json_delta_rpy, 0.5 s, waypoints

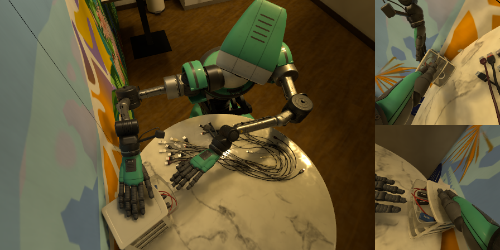R 582 -512 129, 17 -3 -99, 97 -19 17, 30, tips 55 104 74, 27 143 96, 4 154 101, -18 145 98, -39 123 85. L 579 -332 56, 43 -36 -83, -19 86 -47, 29, tips 55 -104 74, 27 -144 97, 4 -153 102, -18 -145 98, -39 -121 88. Camera 878 -379 859, -56 9 -82, 26 96 -7

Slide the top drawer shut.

{"right": {"position": {"x": -1.1, "y": 0.3, "z": -5.6}, "rotation": {"roll": 0.4, "pitch": 1.7, "yaw": 0.1}, "grip": 0.16, "thumb": {"thumb_x": 0.6, "thumb_y": 0.3, "thumb_z": -0.2}, "index": {"index_x": 0.0, "index_y": 0.5, "index_z": -0.5}, "middle": {"middle_x": 1.0, "middle_y": -11.0, "middle_z": 11.0}, "ring": {"ring_x": 0.0, "ring_y": -0.1, "ring_z": 0.1}, "little": {"little_x": 0.0, "little_y": 0.1, "little_z": -0.1}}, "left": {"position": {"x": 13.8, "y": -32.8, "z": 0.0}, "rotation": {"roll": -0.3, "pitch": -0.2, "yaw": 0.0}, "grip": 0.31, "thumb": {"thumb_x": 0.0, "thumb_y": -0.1, "thumb_z": -0.1}, "index": {"index_x": 0.0, "index_y": -0.1, "index_z": -0.1}, "middle": {"middle_x": 0.7, "middle_y": -0.8, "middle_z": -1.0}, "ring": {"ring_x": -0.5, "ring_y": 0.4, "ring_z": 0.8}, "little": {"little_x": -0.9, "little_y": -1.9, "little_z": -2.7}}}
